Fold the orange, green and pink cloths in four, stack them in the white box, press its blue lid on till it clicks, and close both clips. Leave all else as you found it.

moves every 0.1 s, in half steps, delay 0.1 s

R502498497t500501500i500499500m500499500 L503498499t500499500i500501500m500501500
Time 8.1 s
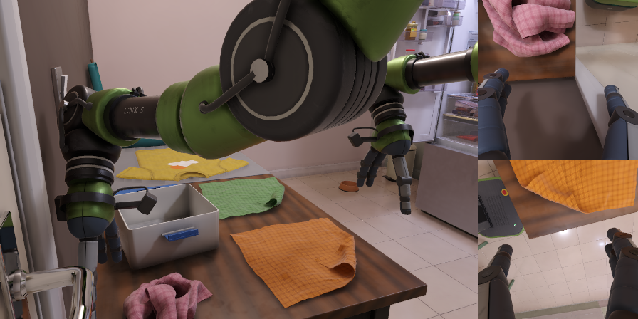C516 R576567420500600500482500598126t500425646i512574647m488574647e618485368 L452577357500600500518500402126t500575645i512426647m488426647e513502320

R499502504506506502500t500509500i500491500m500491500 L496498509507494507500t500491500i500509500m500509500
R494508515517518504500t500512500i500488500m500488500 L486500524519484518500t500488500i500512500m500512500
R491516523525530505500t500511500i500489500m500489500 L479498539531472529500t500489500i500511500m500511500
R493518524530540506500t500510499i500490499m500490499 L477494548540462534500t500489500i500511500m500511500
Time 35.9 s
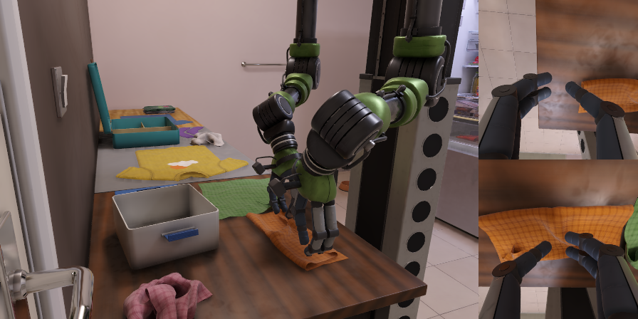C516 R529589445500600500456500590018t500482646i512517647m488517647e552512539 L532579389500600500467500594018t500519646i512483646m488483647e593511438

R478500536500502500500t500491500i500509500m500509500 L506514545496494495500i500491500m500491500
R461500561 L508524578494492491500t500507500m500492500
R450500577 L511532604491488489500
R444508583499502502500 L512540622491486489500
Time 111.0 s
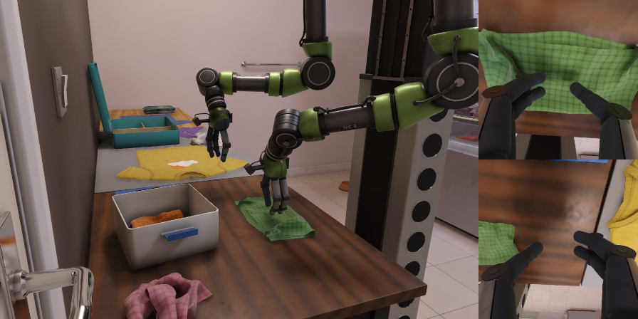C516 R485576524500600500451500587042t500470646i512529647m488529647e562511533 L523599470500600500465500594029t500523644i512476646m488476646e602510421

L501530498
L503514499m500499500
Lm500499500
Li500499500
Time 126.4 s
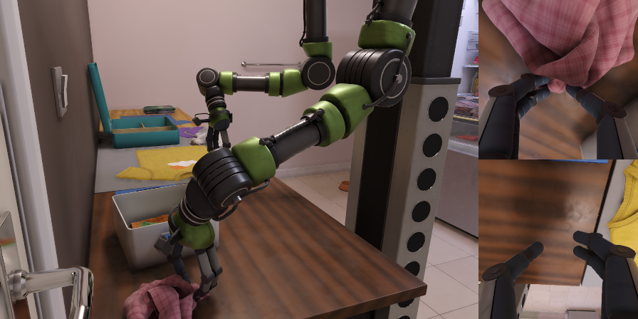C516 R485576524500600500451500587041t500471646i512529647m488528647e562511533 L480602391500600499419500559018t500518645i512481646m488483646e562509417

Lt500496500i500504500m500504500
Lt500496500m500504500
Lt500496500i500503501m500504500
Lt500496500i500503501m500504500
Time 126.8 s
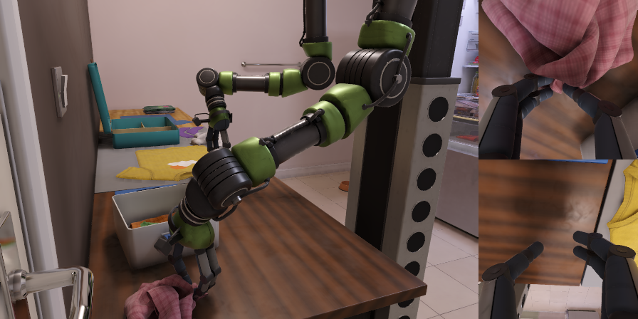C516 R485576524500600500451500587041t500471646i512529647m488528647e562511533 L480602391500600500419500559010t500513645i512485646m488487646e562509417

Lt500496500m500504500
Lt500496500i500503501m500504500
Lt500496500i500503501m500505500
Lt500495500i500503501
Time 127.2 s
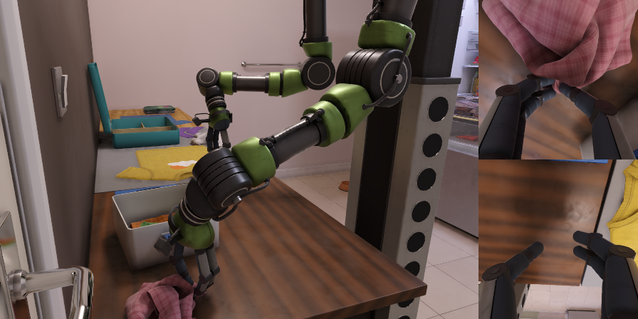C516 R485576524500600500451500587041t500471646i512529647m488528647e562511533 L480602391500600500419500559002t500509645i512488646m488491647e562509417

Lt500495500i500503501m500505500
Lt500495500i500504501m500505500
Lt500499500i500501501m500506500
Li500499500m500505499
Lt500487494i500509497m500511495
Lt500476486i500517492m500518490
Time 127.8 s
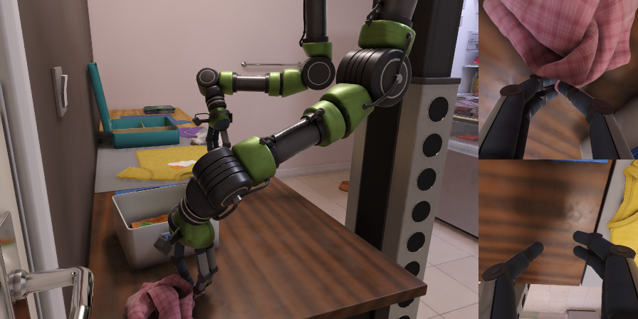C516 R485576524500600500451500587041t500471646i512529647m488528647e562511533 L480602391500600500419500559000t500508647i512490646m488494648e562509417

Lt500469480i500523489m500524486
hold
R504498493499498502500 L505492503
R509498480494496505500 L507470507502502501500
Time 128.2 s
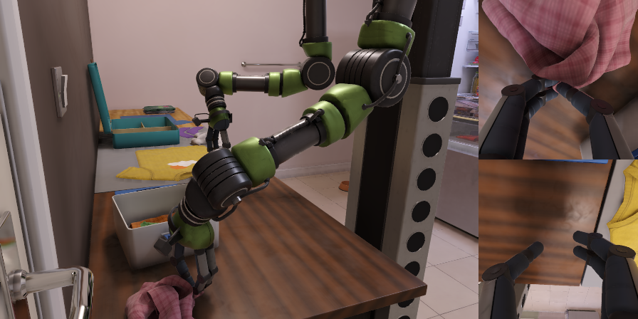C516 R485576524500600500451500587041t500471646i512529647m488528647e562511533 L479602391500600500419500559000t500506645i512493645m488494647e562509417

R515500464490492510500 L507436512505502503500
R521500451487490515500 L508398517505502506500
R526498440484488520500 L513368523507504507500
R531498429480486523500 L519350530509504508500
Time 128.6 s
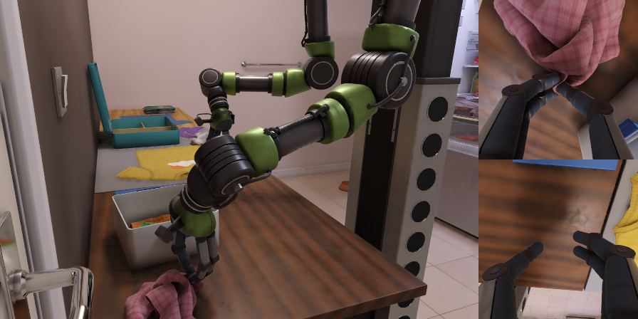C516 R486576517495600495447501585041t500471646i512529647m488528647e567511534 L480592393498600502420497560000t500506645i512493645m488494647e569511421

R535496420478484526500 L523342537510504510500
R538492415475482526500 L532342546514506512500
R546488415474482528500 L541346557517508514500
R549482417473484530500 L552352566519508518500
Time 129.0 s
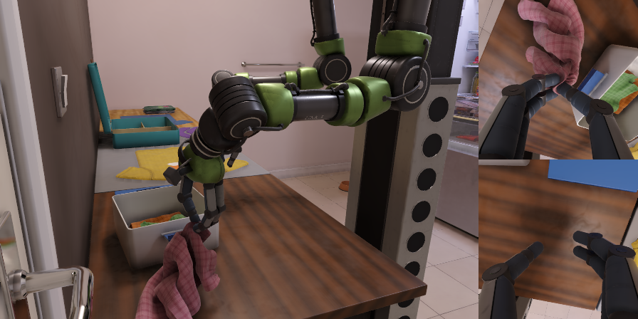C516 R492575504482597482439503579041t500471646i512528647m488528647e577508537 L484567399492599508422489562000t500506645i512493645m488494647e579512426

R557478420473484530500 L559360576521510519500
R561472425470484530500 L566366584523510520500
R566466431470486530500 L570370589524512521500
R568458440470486530500 L571374592526512522500
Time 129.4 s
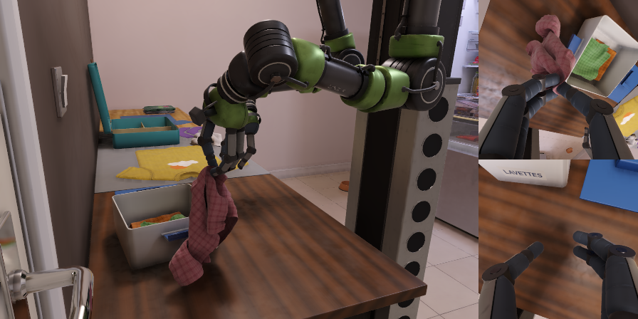C516 R500572491469589466432504573041t500471646i512528647m488528647e588503544 L493544411482596519427474563000t500505645i512493645m488494647e590512432

R569452448471488529500 L565378597528512526500
R572448455471490529500 L557386604533514530500t500472482
R571444466474492528500 L545398612537516535500
R570442479475494526500 L531414615540518537500
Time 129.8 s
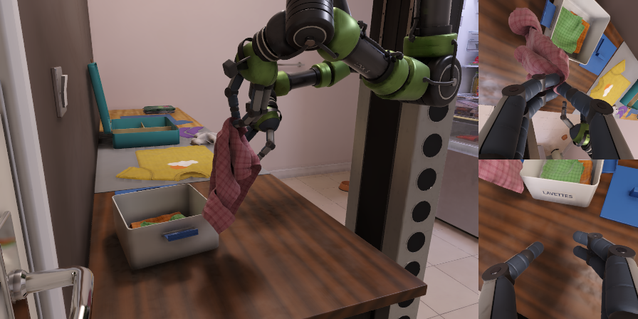C516 R511564481458576450427503568041t500471646i512528647m488528647e598496557 L502525427470589535437454562000t500505645i512493645m488494647e602510439

R562442491479494524500 L518428616542518538500
R553448497481496521500 L509442612542518538500
R543456500486498517500 L503454599539518536500
R536464500488498514500 L499464579533514530500
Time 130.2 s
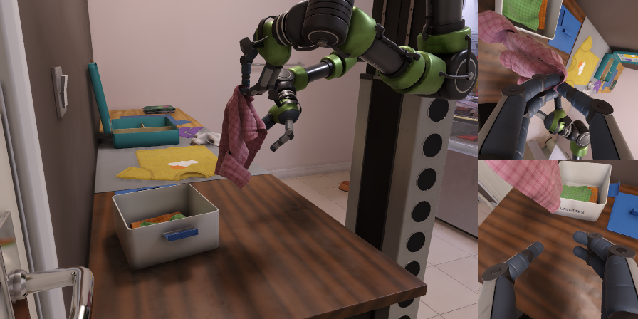C516 R521554479450563441424501565041t500471646i512528647m488528647e602488570 L505513447458571557455429555000t500505645i512493646m488494647e612507442

R526474501490498510500 L499476555524510521500
R513484502 L499486530
hold
hold
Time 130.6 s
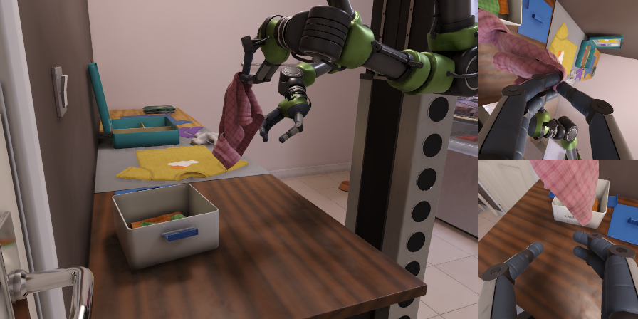C516 R524550480447558438424500565041t500471646i512528647m488528647e601485577 L505509455454558567466419548000t500505645i512493646m488494647e615506441

R501500498
hold
L500500500
hold
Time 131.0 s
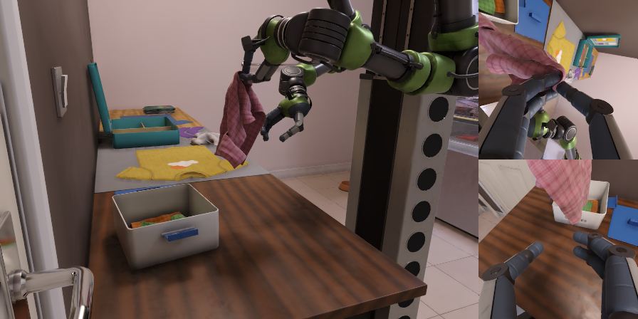C516 R525550480447557438424500565041t500471646i512528647m488528647e601484577 L505509456454557568467418547000t500505645i512493646m488494647e615506441

hold
hold
L498502499
hold
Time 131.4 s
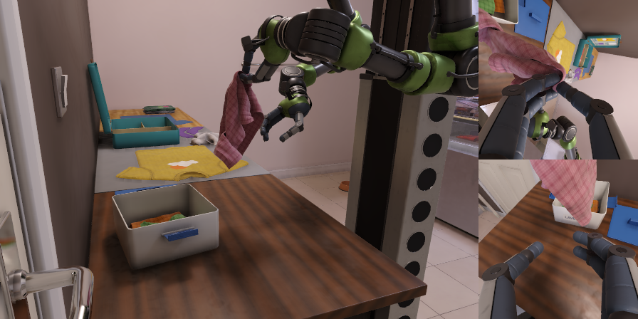C516 R525550480447557438424500565041t500471646i512528647m488528647e601484577 L505509456454557568467418547000t500505645i512493646m488494647e615506441

hold
hold
hold
hold
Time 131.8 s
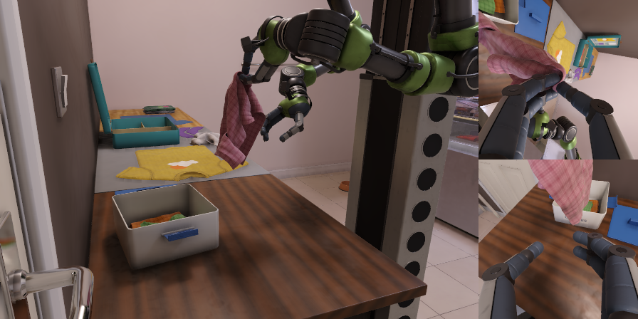C516 R525550480447557438424500565041t500471646i512528647m488528647e601484577 L505509456454557568467418547000t500505645i512493646m488494647e615506441

hold
hold
hold
hold
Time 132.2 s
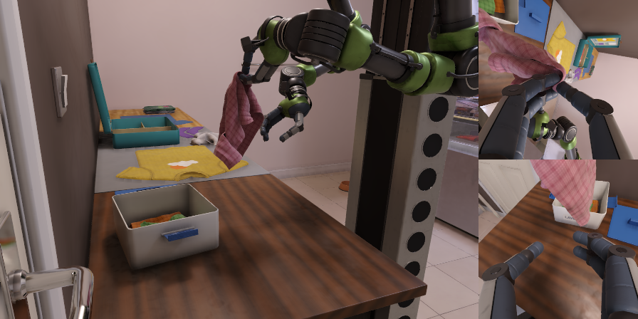C516 R525550480447557438424500565041t500471646i512528647m488528647e601484577 L505509456454557568467418547000t500505645i512493646m488494647e615506441

hold
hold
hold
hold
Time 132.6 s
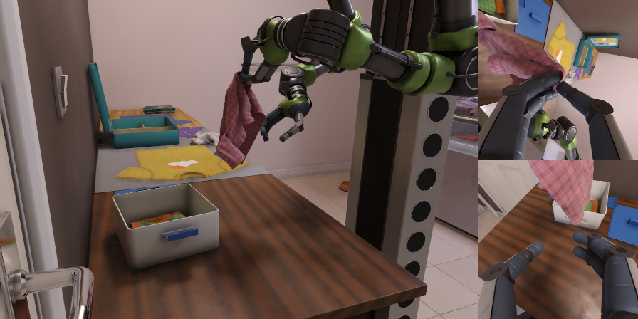C516 R525550480447557438424500565041t500471646i512528647m488528647e601484577 L505509456454557568467418547000t500505645i512493646m488494647e615506441

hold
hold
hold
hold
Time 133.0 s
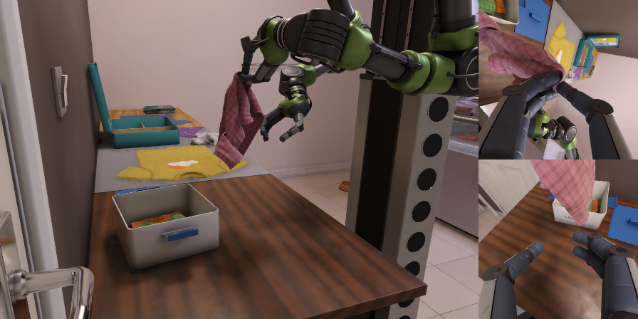C516 R525550480447557438424500565041t500471646i512528647m488528647e601484577 L505509456454557568467418547000t500505645i512493646m488494647e615506441

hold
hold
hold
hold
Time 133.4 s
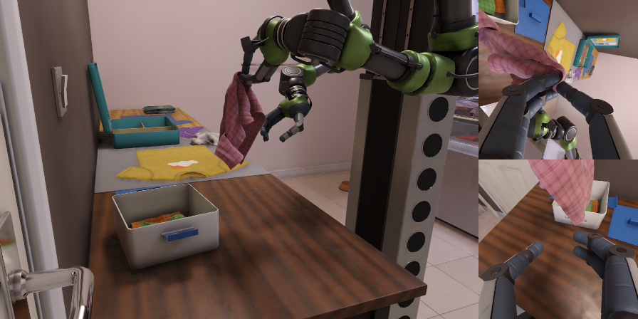C516 R525550480447557438424500565041t500471646i512528647m488528647e601484577 L505509456454557568467418547000t500505645i512493646m488494647e615506441

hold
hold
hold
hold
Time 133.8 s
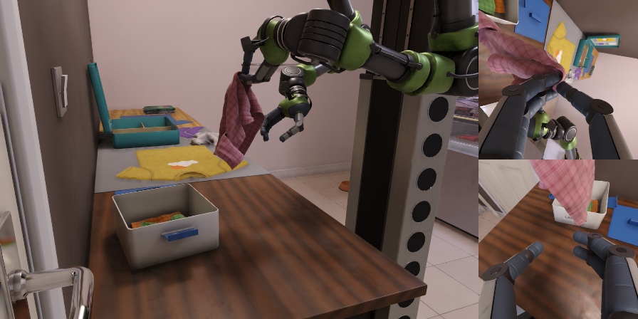C516 R525550480447557438424500565041t500471646i512528647m488528647e601484577 L505509456454557568467418547000t500505645i512493646m488494647e615506441

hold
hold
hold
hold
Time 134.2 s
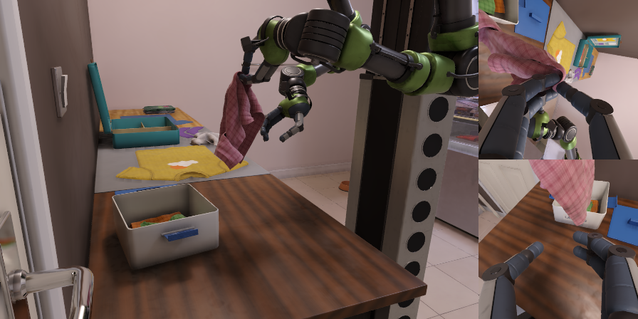C516 R525550480447557438424500565041t500471646i512528647m488528647e601484577 L505509456454557568467418547000t500505645i512493646m488494647e615506441

R481502499500498500500
R464506500501494498500
R438510502501490498500
R423512503503486499500
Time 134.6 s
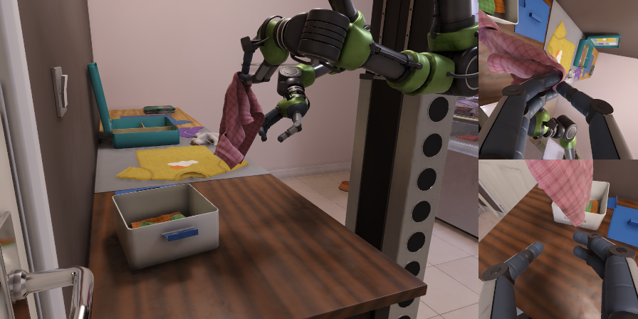C516 R521551480448558437423500563041t500471646i512528647m488528647e606488563 L505509456454557568467418547000t500505645i512493646m488494647e615506441

R421512507503486499500
R431510506503488499500
R454508507502492497500
hold
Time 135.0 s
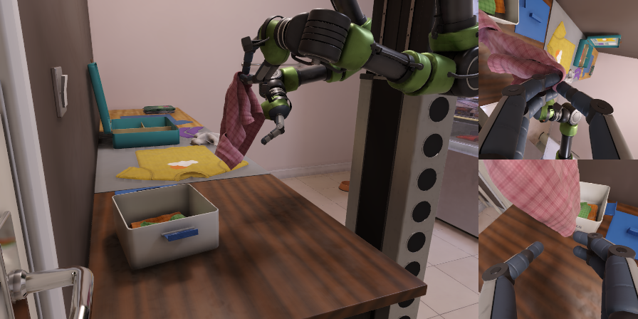C516 R510552480453558434418500558041t500471646i512528647m488528647e601496545 L505509455454557568467418547000t500505645i512493646m488494647e615506441

hold
hold
hold
hold
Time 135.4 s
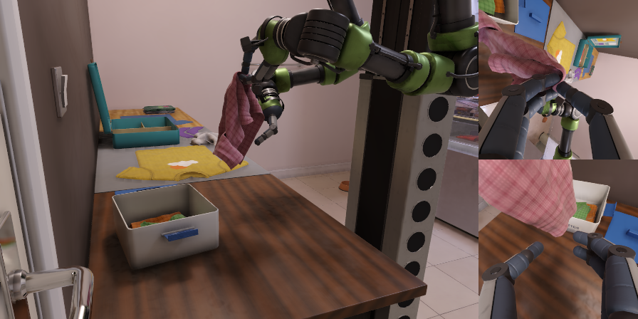C516 R508553481454559434418500557041t500471646i512528647m488528647e600497544 L505509456454557568467418547000t500505645i512493646m488494647e615506441

R498500499
hold
hold
hold
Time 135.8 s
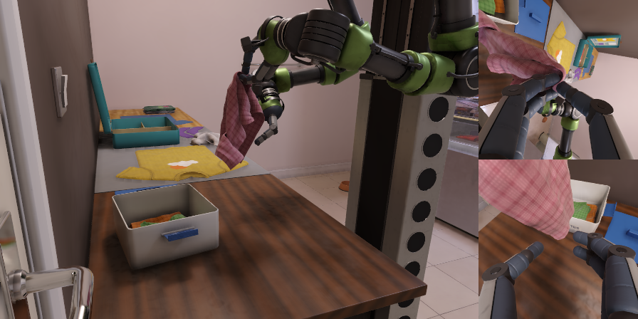C516 R508553481454559434418500557041t500471646i512528647m488528647e600497544 L505509456454557568467418547000t500505645i512493646m488494647e615506441

hold
hold
hold
hold
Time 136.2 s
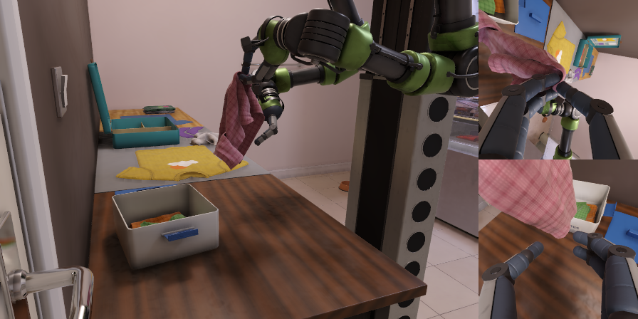C516 R508553481454559434418500557041t500471646i512528647m488528647e600497544 L505509456454557568467418547000t500505645i512493646m488494647e615506441

hold
hold
hold
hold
